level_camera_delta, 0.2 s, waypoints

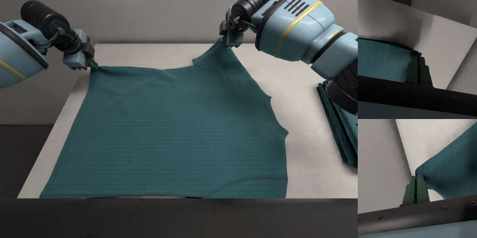R 185 338 596, 0 76 65, 0 65 -76, 2. L -320 376 483, 0 92 40, 0 -40 92, 2. Base. Head 0 57. Camera 1229, 0 84 54, 100 0 0

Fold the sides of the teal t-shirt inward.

R500471482498500500502 L500491494501500500499
